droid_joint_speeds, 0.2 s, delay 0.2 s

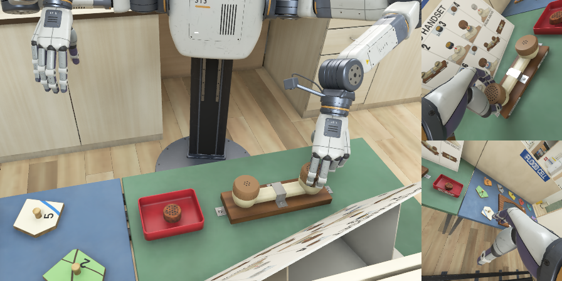R joints 93 74 -62 119 -100 90 -138, 486 -332 224, 0 0 -100, 100 0 0, 96, tips 15 -12 123, 21 106 124, 4 106 125, -13 107 122, -28 104 102. L joints 115 50 -121 101 76 -49 48, 618 234 80, 0 1 -100, -98 18 1, 49, tips 15 -14 125, 24 -78 125, 5 -79 125, -10 -41 57, -22 -42 51. Torso joints 557. Camera 1240 -24 701, -75 2 -66, -1 100 5

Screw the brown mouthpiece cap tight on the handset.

[0.00, 0.00, 0.00, 0.00, 0.00, 0.00, 0.00, 0.00, 0.000, 0.000, 0.000, 0.000, 0.000, 0.000, 0.000, 0.000, 0.000, 0.000, 0.000, 0.000, 0.000, 0.000, 0.000, -0.67, 0.06, 0.87, -0.54, 1.14, -0.45, -2.44, 0.64, 0.000, 0.000, 0.000, 0.000, 0.000, 0.000, 0.000, 0.000, 0.000, -0.004, -0.005, -0.005, 0.000, 0.000, 0.000, 0.001]
